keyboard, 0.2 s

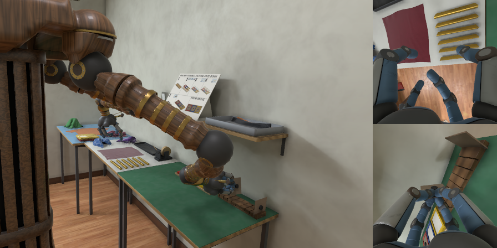R 250 515 1198, 78 35 51, -51 83 22, 3, tips 0 -12 178, 11 -1 178, -1 11 178, -12 0 177. L -517 431 1758, 12 94 32, 94 0 -34, 123, tips 0 83 179, 70 0 179, 0 -60 179, 13 0 156. Base. Camera 627, 1 17 98, 100 -5 0

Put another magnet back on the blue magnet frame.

R> a16 r2 w23 k7 q2 l2 x3
